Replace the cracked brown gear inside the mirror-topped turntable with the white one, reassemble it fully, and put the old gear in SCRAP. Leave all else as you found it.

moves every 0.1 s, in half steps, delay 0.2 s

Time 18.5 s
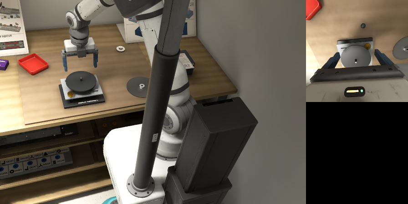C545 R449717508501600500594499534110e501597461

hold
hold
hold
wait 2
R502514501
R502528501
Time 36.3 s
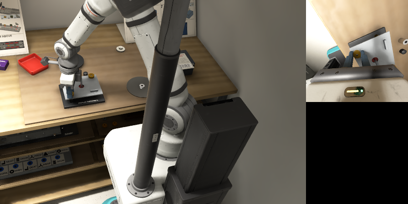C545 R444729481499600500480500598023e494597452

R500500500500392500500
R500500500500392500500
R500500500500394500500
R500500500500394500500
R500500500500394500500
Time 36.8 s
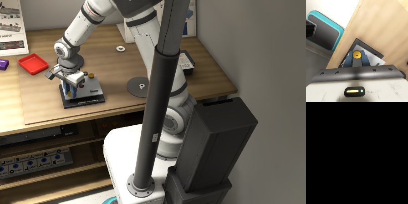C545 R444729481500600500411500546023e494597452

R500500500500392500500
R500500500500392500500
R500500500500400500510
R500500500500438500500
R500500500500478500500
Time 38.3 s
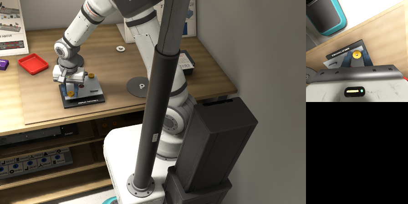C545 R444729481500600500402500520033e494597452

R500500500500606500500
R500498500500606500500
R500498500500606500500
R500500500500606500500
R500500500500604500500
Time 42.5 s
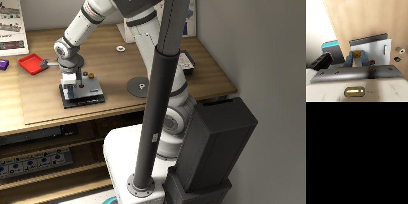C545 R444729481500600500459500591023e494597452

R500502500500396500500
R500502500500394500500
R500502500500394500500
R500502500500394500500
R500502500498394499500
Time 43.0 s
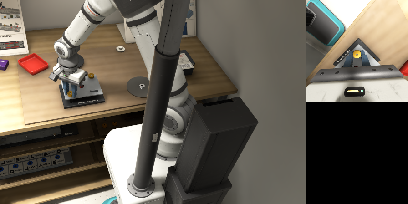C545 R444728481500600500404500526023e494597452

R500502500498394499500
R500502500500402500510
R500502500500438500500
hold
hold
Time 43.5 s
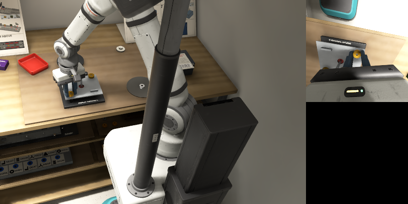C545 R444729481500600500427500431030e494597452

R500498500500508500500
R500498500500544500500
R500500500500582500500
R500500500500602500500
R500500500500604500500
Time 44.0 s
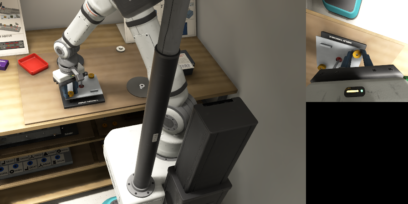C545 R444729481500600500416500445033e494597452

R500500500500604500500
R500500500500606500500
R500500500500606500500
R500498500501606498500
R500498500501606498500
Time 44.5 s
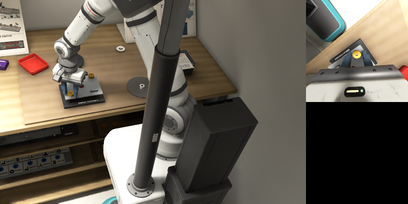C545 R444729481500600499404500530033e494597452

R500500500500606500500
R500500500500604500500
R502500501500604500500
R501500498500606500500
R501500498500606500500
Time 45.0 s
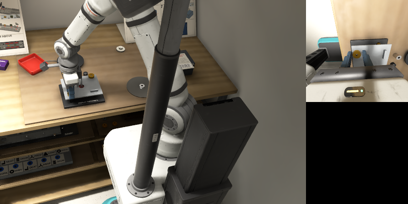C545 R444729482500600500481500598033e494597452

R500500500500606500500
R500500500500606500500
R500500500500606500500
R500500500501604498500
R500500500500604500500
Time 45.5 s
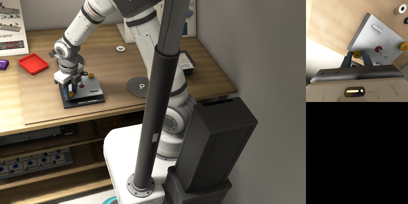C545 R444729481500600500571500570033e494597452

R500500500500606500500
R502498501500606500500
R500498500500606500500
R500500500500606500500
R500500500500598500467
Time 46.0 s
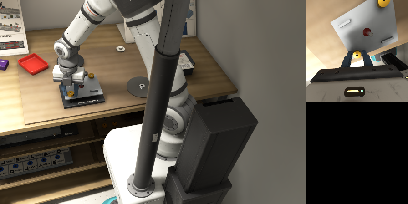C545 R444729482500600500598500480033e494597452

R500500500500562500500
hold
hold
hold
hold
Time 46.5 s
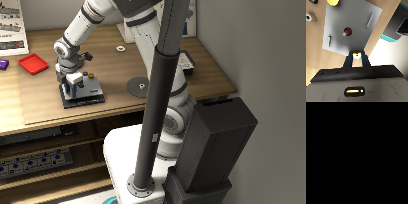C545 R444729481500600500572500430024e494597452

R500500500500456500500
R500500500500412500500
R500500500500396500500
R500500500500396500500
R500500500500394500500
R500500500500394500500
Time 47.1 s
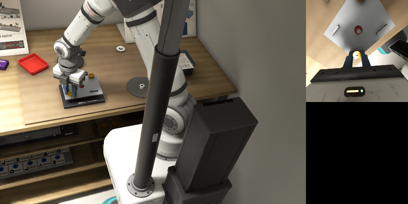C545 R444729482500600500599500483024e494597452

R500500500500394500500
R500500500500394500500
R500500500500396500500
R500500500500396500500
R500500500498394499500
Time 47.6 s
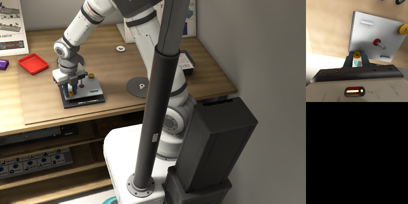C545 R444729481500600501568499573024e494597452

R500500500498394499500
R500500500500394500500
R500500500499394502500
R500500500500394500500
R502500501500394500500
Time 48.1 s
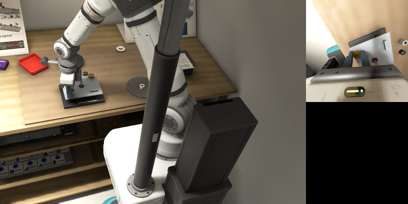C545 R444729481500600500477500597024e494597452

R502500501500394500500
R500500500500396500500
R500500500500396500500
R500500500500394500500
R500500500500394500500
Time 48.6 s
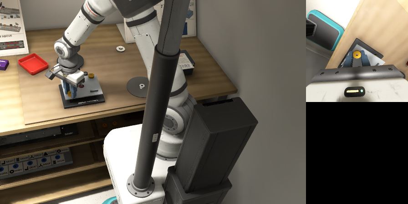C545 R444729481500600500407500536024e494597452

R500500500500394500500
R500500500500394500500
R500500500500402500510
R500500500500438500500
hold
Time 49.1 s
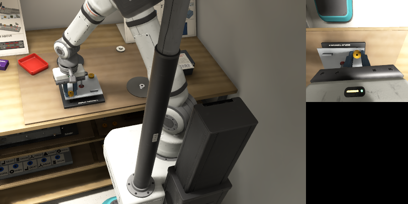C545 R444729481500600500418500442023e494597452

R500500500500496500500
R500500500500508500500
R500500500500544500500
R500500500500582500500
R500500500500602500500
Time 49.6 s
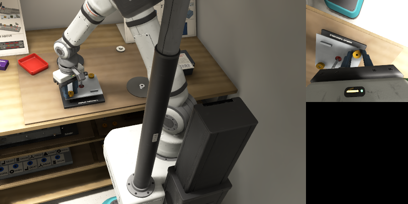C545 R444729481500600500429500430033e494597452

R500500500500606500500
R500500500500606500500
R500498500500606500500
R500498500500606500500
R500500500500604500500
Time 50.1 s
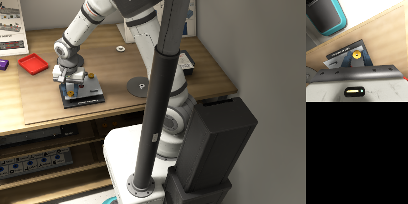C545 R444729481500600500402500520033e494597452

R500500500500604500500
R502500501500606500500
R502500501500606500500
R500500500501606498500
R500500500501606498500
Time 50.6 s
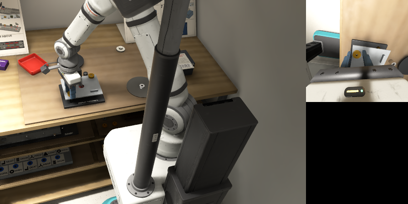C545 R444729482499600500462500593033e494597452

R500500500500604500500
R500498500500604500500
R500498500500606500500
R500500500500606500500
R501500498500606500500
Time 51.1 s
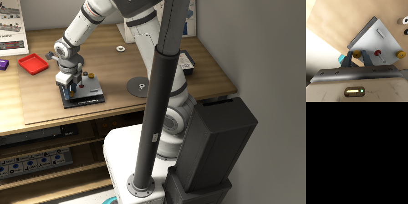C545 R444729482500600500556500583033e494597452

R500500500500606500500
R500500500500604500500
R500500500500604500500
R500500500500606500500
R500500500502606501500
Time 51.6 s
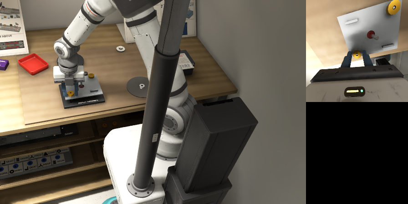C545 R444729482500600500600500500033e494597452

R500500500502598501467
R501498498500562500500
hold
R500500500500504500500
hold
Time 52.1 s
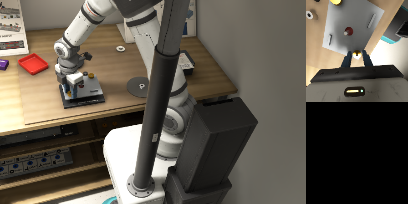C545 R444729481500600500572500430027e494597452

hold
hold
hold
R500500500500454500500
R500500500500408500500
R500500500500390500500
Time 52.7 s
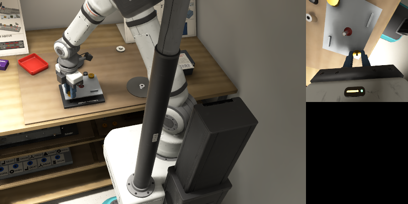C545 R444729481500600500580500440024e494597452

R500500500500388500500
R500500500500388500500
R500500500500390500500
R500500500500390500500
R500500500500388500500
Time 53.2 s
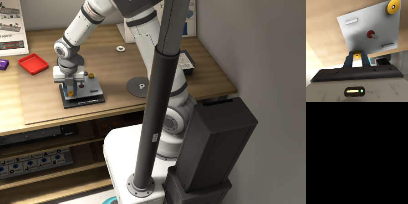C545 R444729481500600500593500537024e494597452

R500500500500388500500
R500500500500390500500
R500500500500390500500
R500500500500388500500
R500500500500388500500
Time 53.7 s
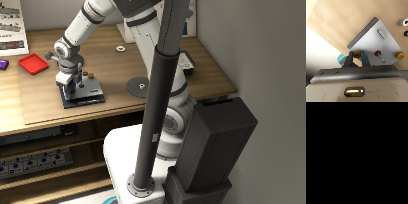C545 R444729481499600500526500597024e494597452

R500500500500390500500
R500498500500390500500
R500496500500388500500
R500494500500388500500
R500494500500390500500
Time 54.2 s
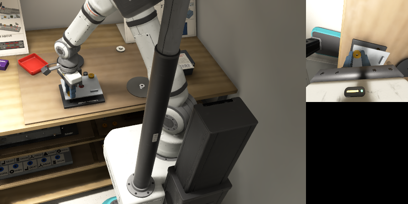C545 R444728481499600500423499564024e494597452

R500496500500390500500
R500496500500396500500
R500496500500434500500
R500496500500476500500
hold
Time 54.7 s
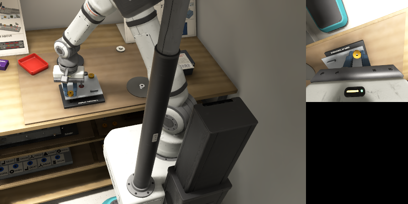C545 R444728481500600500402500480024e494597452

hold
R500484500500502500500
R499468497500508500500
R491466491500536500500
R482476485500568500500
